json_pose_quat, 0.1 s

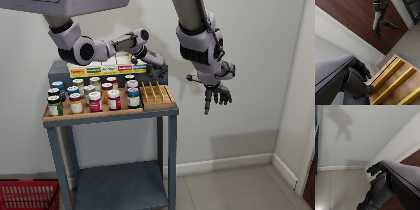R 619 -66 809, 0 0 -100, 100 0 0, 96, tips 15 -12 123, 26 105 124, 5 106 125, -16 106 122, -40 102 103. L 603 217 886, 25 14 -96, -69 72 -7, 16, tips 15 -32 124, 22 -63 125, 5 -62 125, -11 -40 66, -27 -38 59. Base. Camera -381 -512 1365, 72 53 -45, 59 -81 -2
{"right": {"position": [0.619, -0.066, 0.809], "rotation": [0.000, 0.707, 0.707, 0.000], "gripper": 0.096, "thumb": [0.015, -0.012, 0.123], "index": [0.026, 0.105, 0.124], "middle": [0.005, 0.106, 0.125], "ring": [-0.016, 0.106, 0.122], "little": [-0.040, 0.102, 0.103]}, "left": {"position": [0.603, 0.217, 0.886], "rotation": [0.144, -0.372, 0.917, 0.018], "gripper": 0.016, "thumb": [0.015, -0.032, 0.124], "index": [0.022, -0.063, 0.125], "middle": [0.005, -0.062, 0.125], "ring": [-0.011, -0.040, 0.066], "little": [-0.027, -0.038, 0.059]}, "base": [0.000, 0.000, 0.000]}

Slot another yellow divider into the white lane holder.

{"right": {"position": [0.619, -0.066, 0.808]}, "left": {"position": [0.595, 0.192, 0.863], "rotation": [0.145, -0.372, 0.917, 0.014], "thumb": [0.014, -0.032, 0.124], "ring": [-0.012, -0.041, 0.065]}}
